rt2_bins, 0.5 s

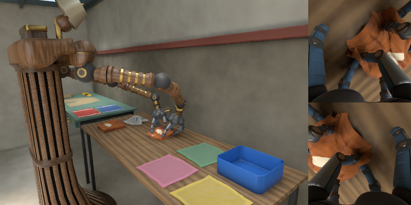R 765 -270 27, 0 31 -95, 0 -95 -31, 0, tips 0 -13 177, 116 0 177, 0 7 174, -117 0 176. L 767 -132 26, -1 -32 -95, -3 -95 32, 0, tips 0 12 177, 115 0 177, 0 -8 173, -117 0 176. Base. Camera -379 -1419 649, 62 75 -22, 77 -64 -4

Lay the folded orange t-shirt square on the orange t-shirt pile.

0 127 126 160 153 114 153 255 128 128 128 128 128 128 128 128 128 128 128 128 127 131 160 102 115 103 255 128 128 128 128 128 128 128 128 128 128 128 128 128 128 128
